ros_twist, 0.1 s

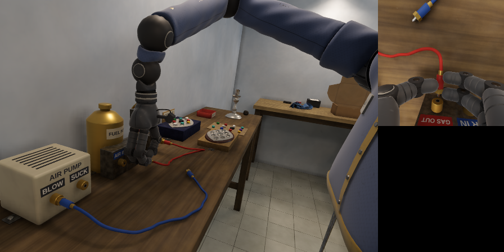R 659 9 839, -4 0 -100, -8 100 0, 5, tips 0 -16 158, 15 12 160, -15 12 159. Base. Camera 314 532 1136, 37 -89 -28, -91 -41 9

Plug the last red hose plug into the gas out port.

twist: {linear: {x: -0.054, y: 0.001, z: 0.001}, angular: {x: 0.01, y: -0.02, z: 0.86}}
gripper: {position: 0.000}
thumb: {thumb_x: 0.000, thumb_y: 0.000, thumb_z: 0.000}
index: {index_x: 0.000, index_y: 0.000, index_z: 0.000}
middle: {middle_x: 0.000, middle_y: 0.000, middle_z: 0.000}
cmd_vel: {linear: {x: -0.003, y: 0.000}, angular: {z: 0.00}}
